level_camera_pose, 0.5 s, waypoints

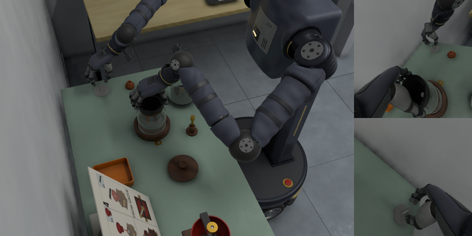R -293 1048 1046, -13 99 -6, -91 -14 -39, 32, tips 15 23 124, 24 70 125, 6 70 125, -10 40 66, -21 39 60. L -83 969 870, 0 100 0, 100 0 -4, 87, tips 15 6 125, 21 -95 125, 4 -97 125, -13 -92 122, -28 -91 108. Camera 1107, 1 77 63, 100 -1 0
R427762511487599494409486461032t500500500i500500500m500500500r500500500l500500500 L479742467500600500600500496087t500500500i500500500m500500500r500500500l500500500

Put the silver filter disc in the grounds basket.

R427764511487599494409486461022t500506500i500495500m500495500l500499500 L479742467500600500600500496071t500465502i499522501m501513500r500505501
